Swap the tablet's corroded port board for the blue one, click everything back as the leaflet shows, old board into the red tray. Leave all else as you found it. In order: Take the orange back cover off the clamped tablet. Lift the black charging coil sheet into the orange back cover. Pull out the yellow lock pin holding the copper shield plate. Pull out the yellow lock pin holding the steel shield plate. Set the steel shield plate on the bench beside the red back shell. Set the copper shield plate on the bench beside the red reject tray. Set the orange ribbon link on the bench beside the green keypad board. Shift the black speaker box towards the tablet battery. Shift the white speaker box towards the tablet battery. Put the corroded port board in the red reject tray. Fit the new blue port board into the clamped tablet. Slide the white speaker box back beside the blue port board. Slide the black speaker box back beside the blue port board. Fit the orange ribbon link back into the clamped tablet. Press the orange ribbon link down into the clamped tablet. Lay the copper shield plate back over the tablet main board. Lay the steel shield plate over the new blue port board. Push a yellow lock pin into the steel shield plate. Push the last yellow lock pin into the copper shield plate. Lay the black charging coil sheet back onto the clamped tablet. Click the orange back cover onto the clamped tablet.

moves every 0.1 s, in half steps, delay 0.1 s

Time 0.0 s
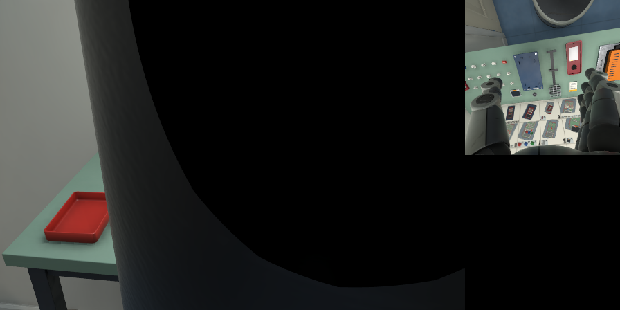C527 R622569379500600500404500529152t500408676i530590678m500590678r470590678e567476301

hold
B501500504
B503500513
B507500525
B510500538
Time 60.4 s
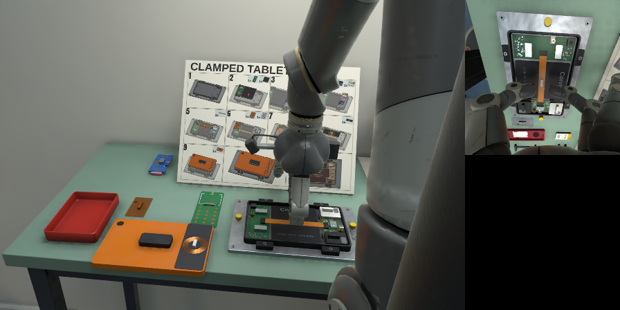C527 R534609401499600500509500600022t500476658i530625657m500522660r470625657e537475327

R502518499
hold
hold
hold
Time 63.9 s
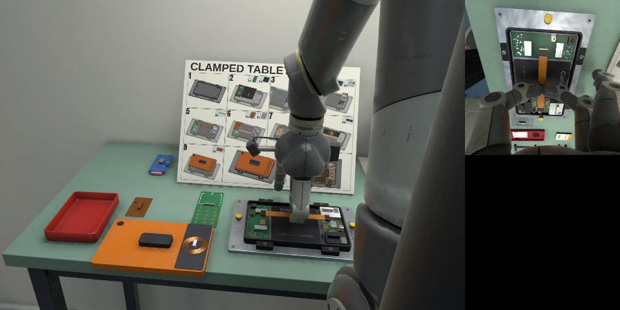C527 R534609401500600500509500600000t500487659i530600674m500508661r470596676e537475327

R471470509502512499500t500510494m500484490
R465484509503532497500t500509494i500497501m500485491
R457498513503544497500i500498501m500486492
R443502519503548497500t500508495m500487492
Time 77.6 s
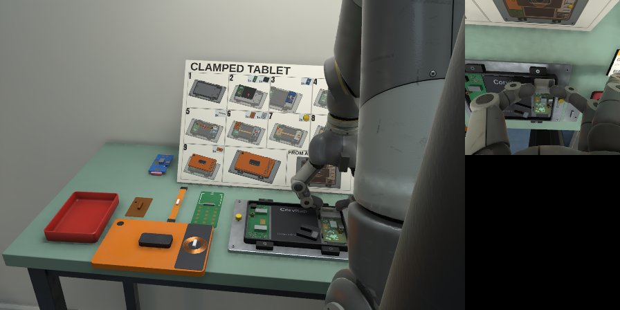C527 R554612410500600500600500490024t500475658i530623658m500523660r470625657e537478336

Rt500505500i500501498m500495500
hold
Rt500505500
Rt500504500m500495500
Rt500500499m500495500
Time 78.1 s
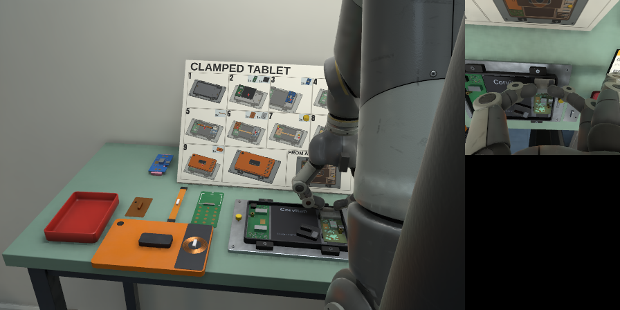C527 R554612410500600500600500490016t500479658i530620661m500518660r470625657e537478336

R500502500t500498499m500495500
Rt500505496i500504497m500491495r500498501
Rt500511494i500501500m500483489r500495504
R497500499t500516491i500496503m500476483r500493506
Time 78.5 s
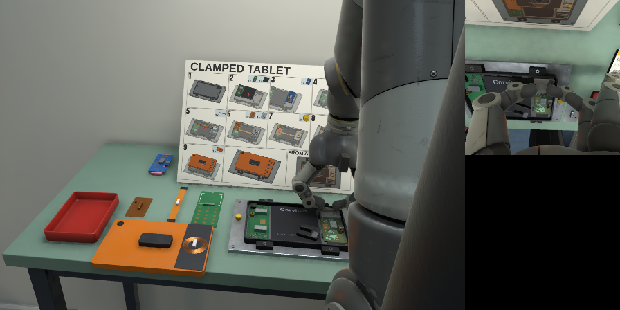C527 R554612410500600500600500490014t500478658i530620662m500516661r470624658e537478336

Ri500491507r500492506
Rt500517491i500491506m500474483r500492506
Ri500495503r500492506
Ri500499501r500492505
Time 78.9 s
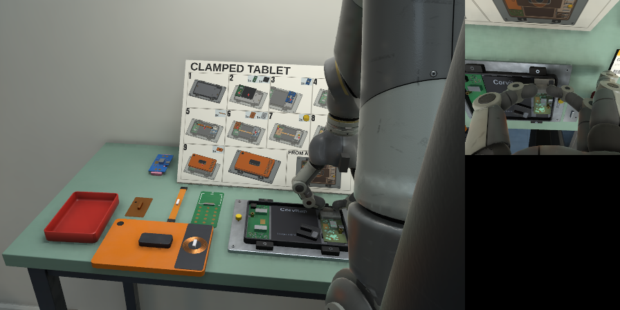C527 R554612410500600500600500490014t500479658i530610669m500517661r470615665e537478336

Ri500502499m500473482r500492505
Ri500503498r500492505
R499498498r500492505
R499496498r500492505
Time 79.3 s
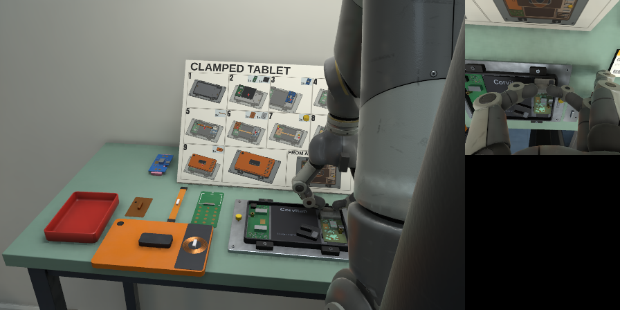C527 R553612410500600500600500490014t500480658i530607671m500517661r470606671e537478336

R499492498i500499500r500494503
R500488500
R500486500i500497502r500498501
R500480500i500495503r500497501
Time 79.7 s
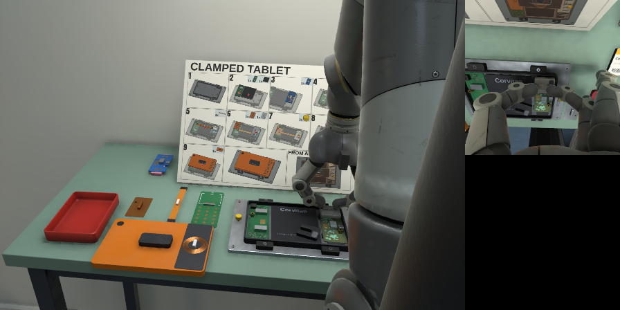C527 R553611409500600500600500490014t500480659i530606671m500517661r470598675e537478335

R500482500
Rt500517489i500498501
R500498500i500499501
hold
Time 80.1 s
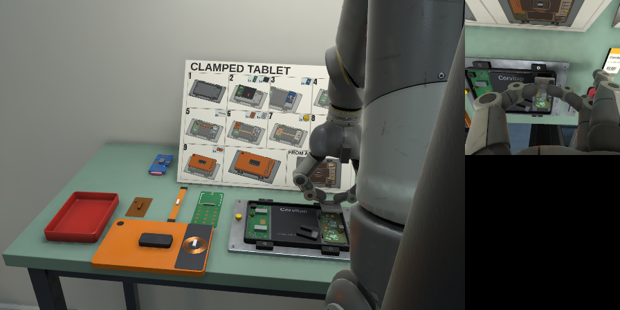C527 R553607410500600500600500490014t500480659i530602674m500516661r470595676e537477333

hold
R488496499500490500500t500514491i500502499m500478486r500499500
R475492498500478500500t500511493i500504498m500482489
R458492495500466500500t500509494i500504497m500485491
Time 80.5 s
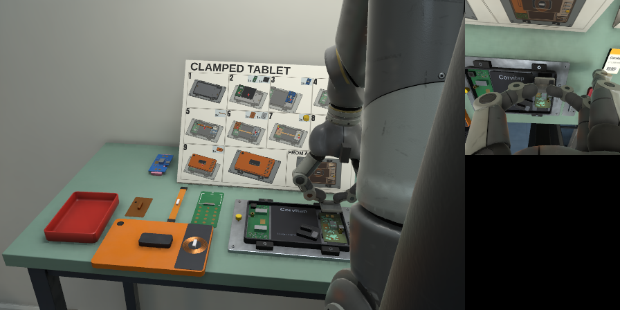C527 R552607409500600500600500493014t500480659i530603674m500516661r470594676e537477333

R447498493500458500500t500508495i500503498m500488493
R454510495500464500500t500507496m500489494
R470522496500478500500t500506496m500490494r500501500
R486526498498490501500t500506497m500491495
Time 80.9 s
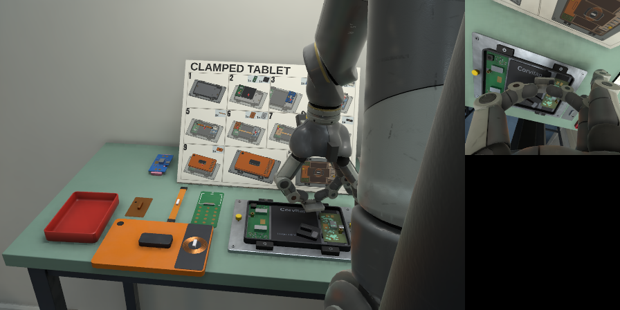C527 R543607408500600500598500520014t500480659i530604673m500517661r470594676e536476331

R497522499t500505497
R500512500501500502500m500492495
Rm500492496
hold
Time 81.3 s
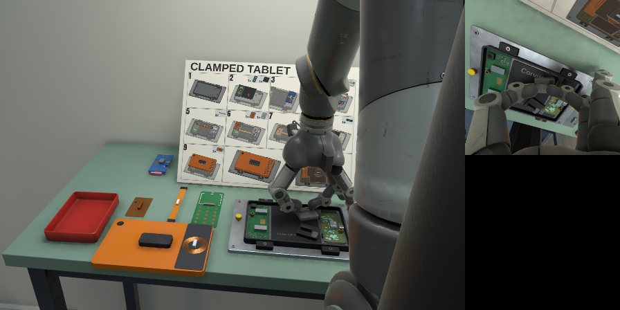C527 R541611408500600500597500525014t500480658i530605672m500517661r470595676e535477334

Rm500493496
Rt500503498m500494497
Rt500501499i500501500m500498499
Rt500499500m500501500
Rt500498500m500502500
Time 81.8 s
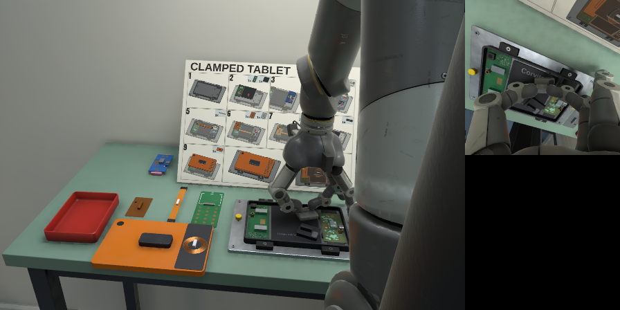C527 R541611408500600500597500525014t500479658i530605672m500517661r470595676e535477333

Rt500496500i500500501m500504500
Ri500507495m500505500r500511494
Rt500498500i500511492r500519489
Ri500515489r500520488
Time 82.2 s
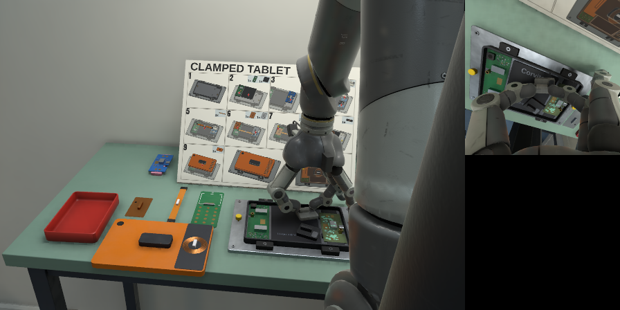C527 R541611408500600500597500525021t500476658i530605672m500521661r470600674e535477334

Ri500512491m500500499r500519487
Ri500514489
R500498500r500508493
R500486500r500504496
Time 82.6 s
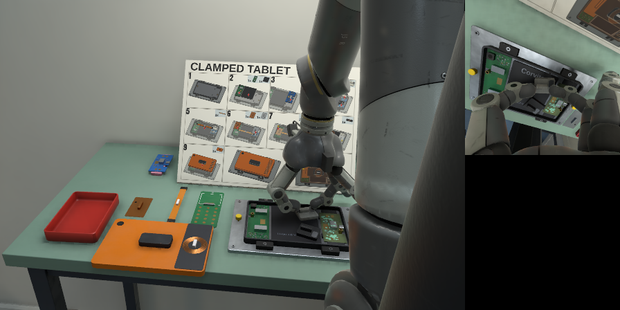C527 R541611408500600500597500525022t500476658i530618663m500521660r470621660e535477334

R502472499500498500500r500503498
R506474495498486496500
R510482493496472495500i500503497
R516492491495458494500
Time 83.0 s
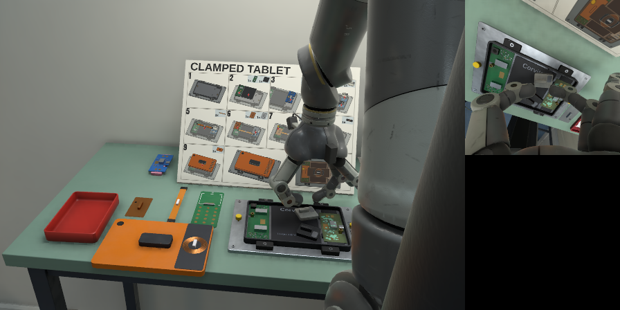C527 R542607407501600499595499532022t500476658i530623659m500521660r470625656e535476330

R521498488493448490500
R519500485491446491500
R518500487491446491500
R520500486491446491500
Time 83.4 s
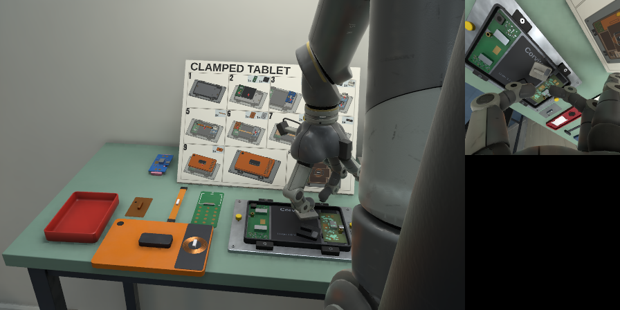C527 R546606404508600496575497566022t500476658i530622659m500521660r470624657e536476330

R522500486491446491500
R522500486493446490500
R520500486493444490500
R515502489491446491500
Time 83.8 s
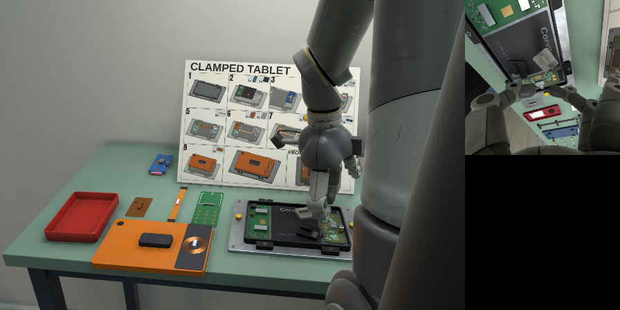C527 R551606401517598496541497591022t500476658i530622659m500521660r470624657e536476328

R512506492491450491500
R512520492495466494500
R511536491498484496500
R508536494
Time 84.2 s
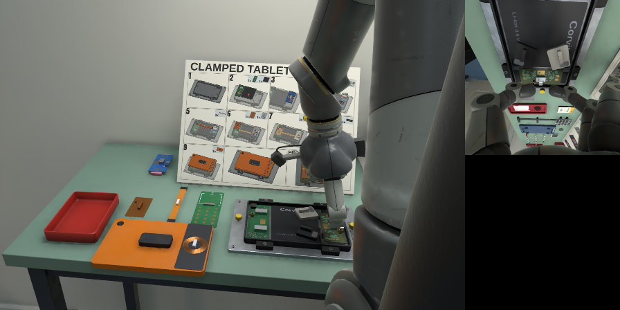C527 R554609399523597498510500599022t500476658i530622659m500521660r470624657e536475327

R502526499
R500512500
hold
hold
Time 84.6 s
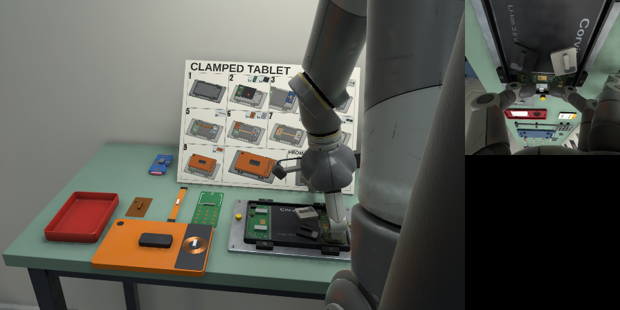C527 R554614399524597498509500600022t500476658i530622659m500521660r470624657e536477331

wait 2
Rt500505500i500503497m500495500
hold
Rt500505500m500495500
Rt500504500i500503497m500495500
Rt500499500m500495500
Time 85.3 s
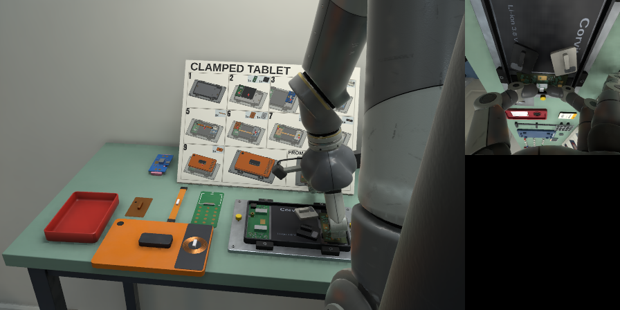C527 R555614399524597498509500600014t500480658i530622660m500517660r470624657e536477331

Rt500499499m500499499
Rt500505496i500501499m500491494r500498501
Rt500511493i500498501m500482488r500495504
Rt500515491i500494504m500476484r500492507
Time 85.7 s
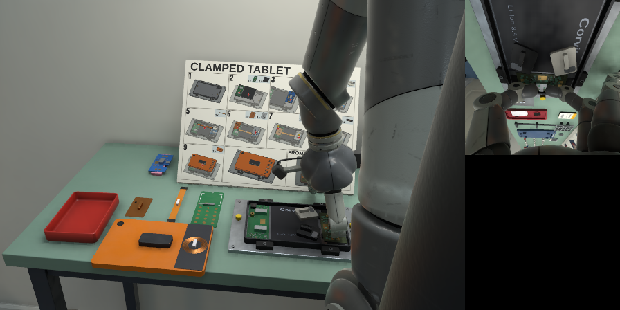C527 R555614399524597498509500600012t500480658i530620661m500516660r470622660e536477331

Ri500493505r500493506
Rt500516491i500495503m500475484r500494504
Ri500498501r500494504
Ri500501499
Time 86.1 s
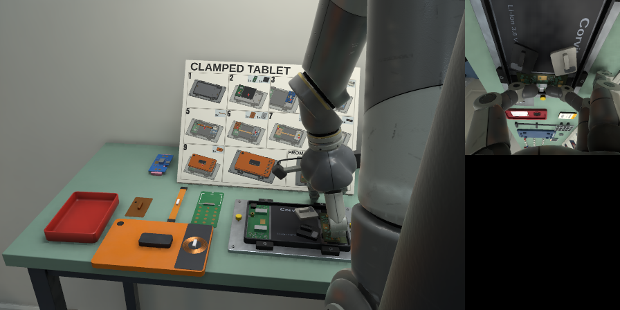C527 R555614399524597498510500600012t500480658i530606671m500516660r470610669e536477331

Ri500503498
hold
hold
R500496500r500503498
R500494500
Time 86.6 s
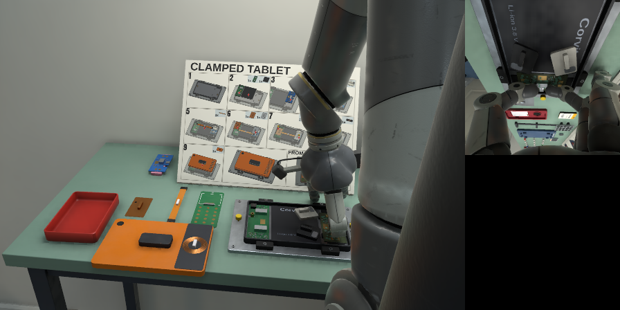C527 R554614399524597498510500600012t500480658i530605672m500516660r470604673e536477331

R500492500
R500492500
R500492500
R500492500
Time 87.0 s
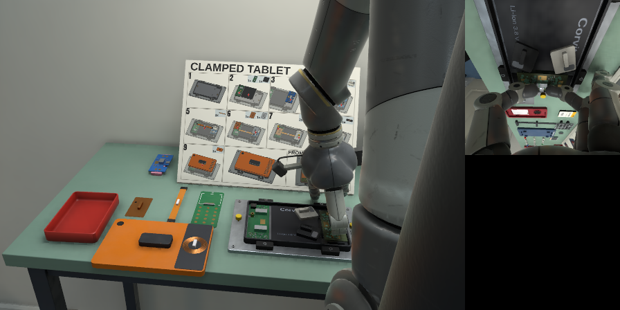C527 R554612399524597498509500600012t500480658i530605672m500516661r470604673e536476330

R500492500
hold
R500498500
hold
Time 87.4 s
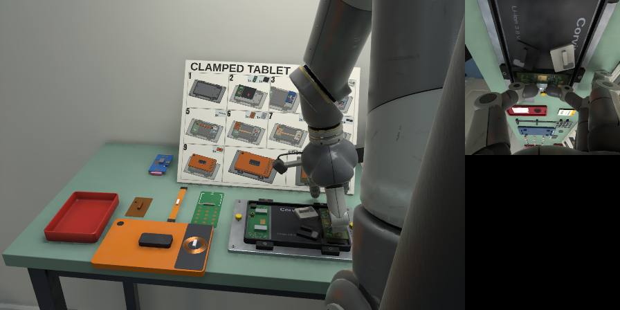C527 R554611399524597498509500600012t500480658i530605672m500516661r470604673e536476329

hold
Ri500506496r500506496
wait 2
Ri500506496r500506496
Ri500506496r500506496
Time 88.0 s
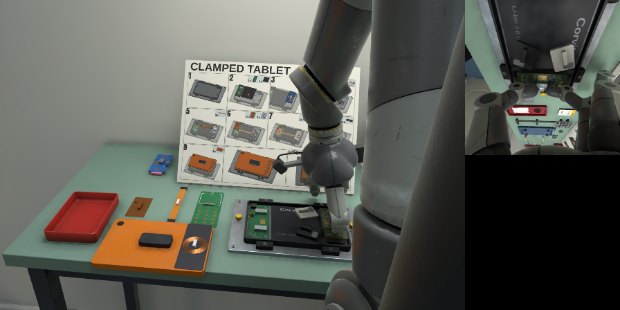C527 R554611399524597498509500600012t500480658i530608670m500516661r470607671e536476329

hold
Ri500505496r500505496
hold
hold
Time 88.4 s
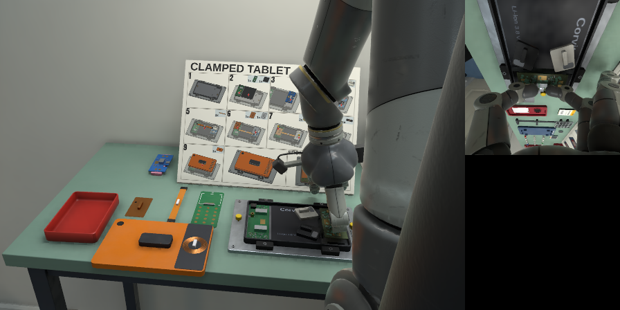C527 R554611399524597498510500600012t500480658i530613667m500516661r470612668e536476329

R500494500t500510495i500502498m500484491r500502498
R498486501r500502498
R498472501i500502498r500502498
R489464500t500510494i500503498r500503498
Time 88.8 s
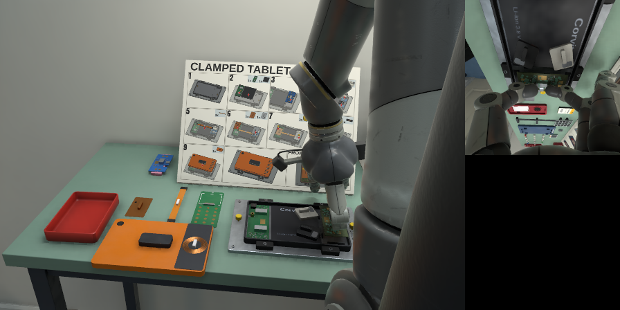C527 R554609399524597498509500600012t500480659i530610669m500515661r470608670e536476328

R452470502i500503498r500503498
R413486502500498500500t500507496i500502498m500489494r500503498
R394496504502498499500
R390500504
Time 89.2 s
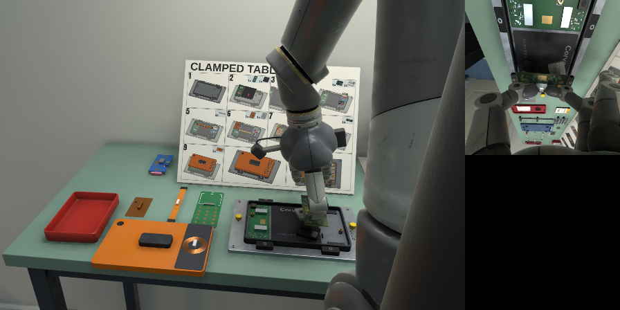C527 R541604400524597499509499600012t500480659i530611668m500515661r470608670e535475324

R390500504500498500500
R388502505500498500500
R388500505
R390500504501498502500
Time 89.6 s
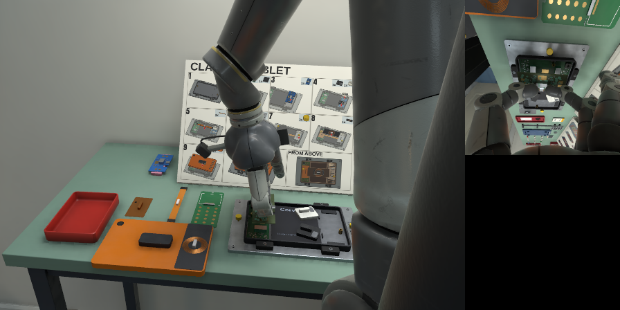C527 R516604401525597500508498600012t500480659i530611668m500515661r470608670e529476327

R390500504
R388500505503498501500
R388500505
R390500504
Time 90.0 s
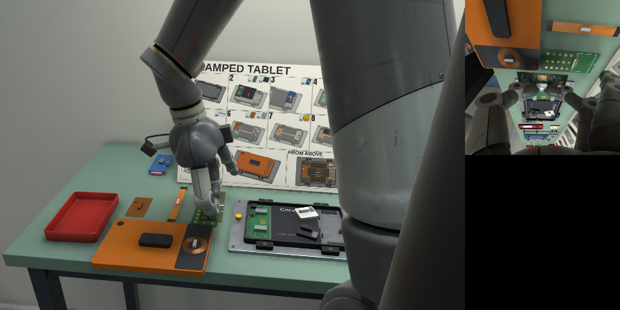C527 R492604402525597501507497600012t500480659i530611667m500515661r470608670e521479333

R390502504501498502500
R390502504
R390500504503498501500
R388500505
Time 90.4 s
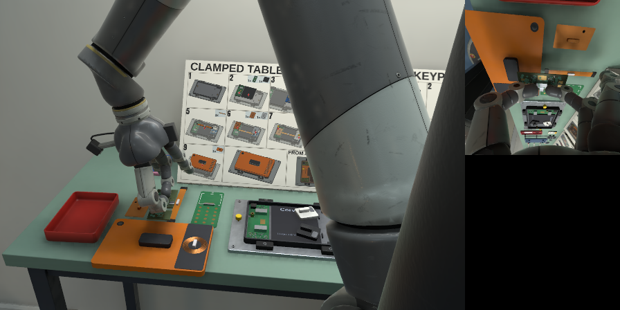C527 R467604403525597502506497600012t500480659i530611667m500515661r470608670e510485339

R388500505e447538528
R390500504503498501500e447542528
R392500505e442546522
R398504502
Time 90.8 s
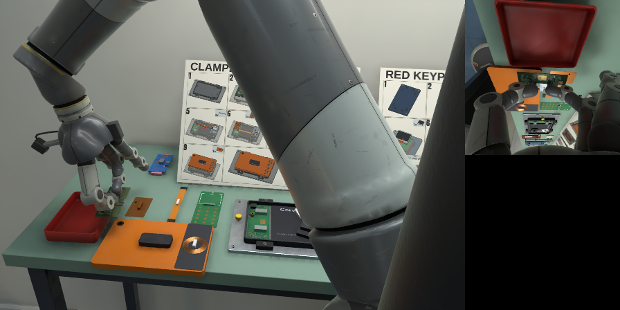C527 R443604404525597503505495600012t500480659i530611667m500515661r470608670e497493346

R425518503501498502500
R460528503
R486520502
hold
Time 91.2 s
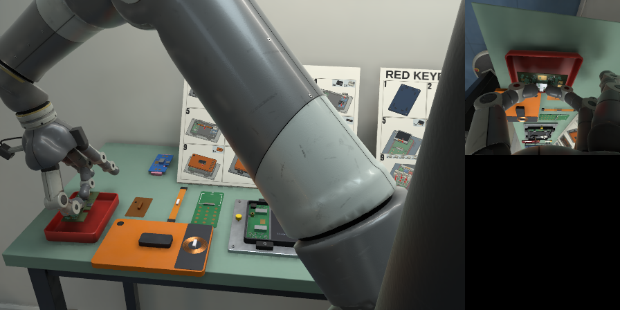C527 R428608404525597504504495600012t500480659i530611667m500515661r470608670e486503349

hold
hold
R500500500
hold
hold
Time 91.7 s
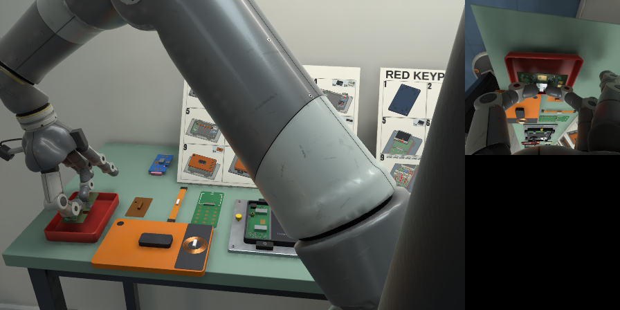C527 R428608404524597504504495600012t500480659i530611667m500515661r470608670e486503349

R503512503
R504524505500502500500
R503530503
R503528501
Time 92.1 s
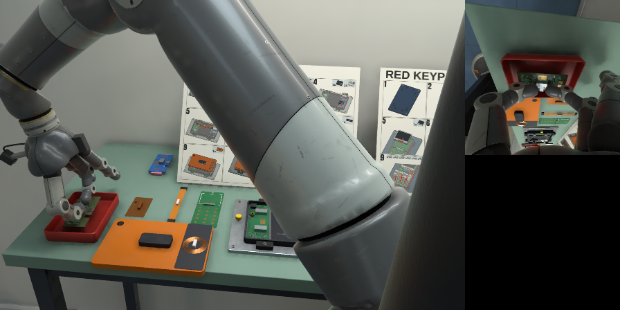C527 R429611405524597504505495600012t500480659i530611667m500515661r470608670e486504350

R502522499
R500516500
R500508500
hold
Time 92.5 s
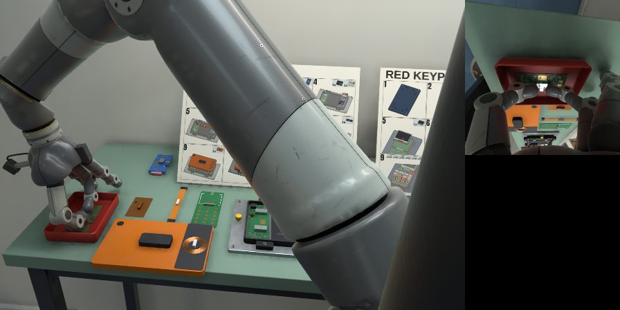C527 R429616405524597504505495600012t500481658i530611667m500516661r470608670e485506351

hold
Rt500503499i500503498m500494497r500501499
Rt500501500i500501500m500499500r500501500
Rt500498500i500499500m500502500r500501500
Rt500497500i500498501m500503500
Rt500496500m500504500
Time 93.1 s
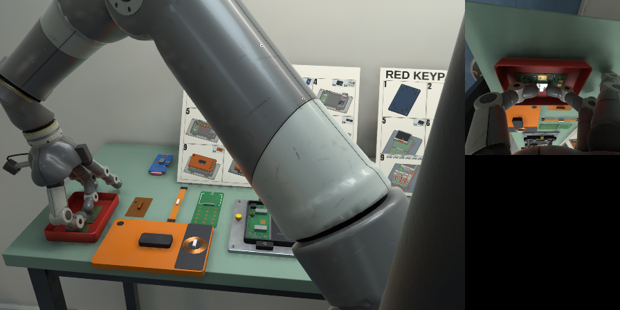C527 R429616405524597504505495600012t500480658i530613667m500516661r470607671e485506351

Rt500498500i500507495r500508494
Ri500510493m500502499r500511491
Rt500501500i500511492r500509493
Ri500507494m500500499r500506495
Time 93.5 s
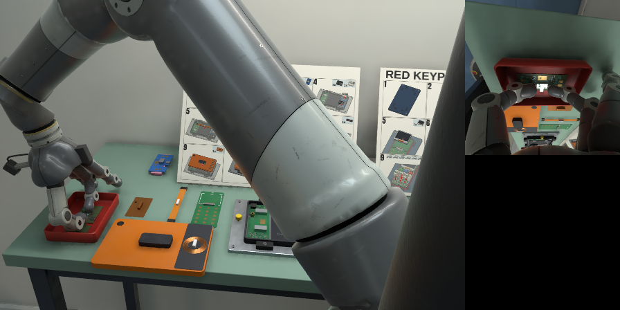C527 R429616405524597504505495600019t500477658i530616664m500520661r470612668e485506351

Ri500504497r500513489
R500492500i500503497
R500480500
R502464505i500502498r500505496
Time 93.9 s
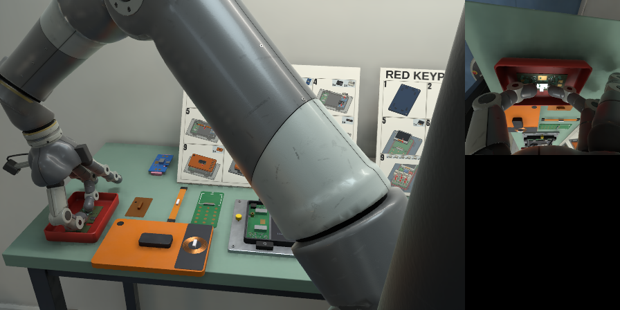C527 R429615405524597504505495600018t500478658i530623659m500520660r470619662e485505351

R506452513r500505496
R516458535501500502500r500503497
R532480567499502507500r500501499
R542496588497502512500r500501499
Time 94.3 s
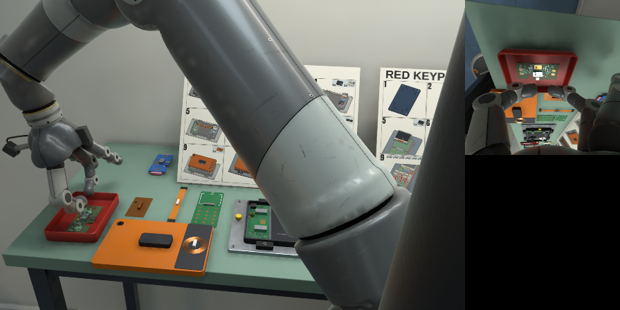C527 R430607408523597504505494600018t500478658i530625657m500520660r470624658e487503350

R545500594497502512500
R542498593499502512500
R541500591499502513500
R543500595499502513500
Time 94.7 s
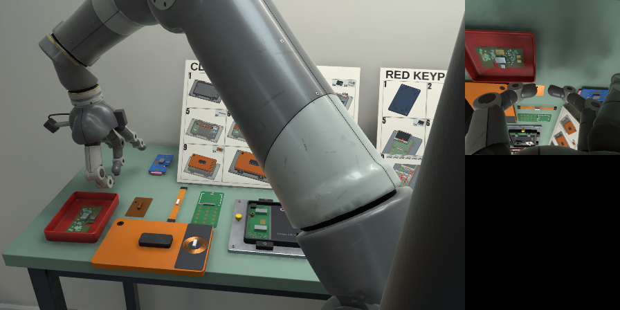C527 R439606428515599502507497600018t500478658i530625657m500520660r470623659e494506360

R546500596499502512500
R544500592499502512500
R542500588499502513500
R534502575500502511500
